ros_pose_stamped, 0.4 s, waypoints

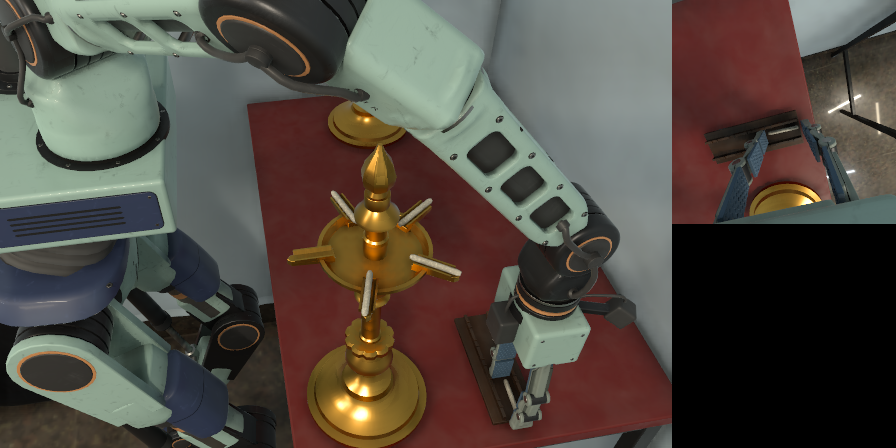R 474 -270 749, 0 -1 -100, 1 -100 1, 60. Base. Camera 193 -650 1466, 12 69 -71, 99 -17 0
pose: {position: {x: 0.4744, y: -0.2703, z: 0.7494}, orientation: {x: 1.000, y: 0.003, z: -0.002, w: 0.003}}
gripper: {position: 0.0597}
base: {forward: 0.0000, left: 0.0000, turn_left: 0.000}

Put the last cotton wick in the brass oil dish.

pose: {position: {x: 0.4745, y: -0.2705, z: 0.7495}, orientation: {x: 1.000, y: 0.003, z: -0.002, w: 0.003}}
gripper: {position: 0.0438}
base: {forward: -0.0001, left: -0.0001, turn_left: 0.000}
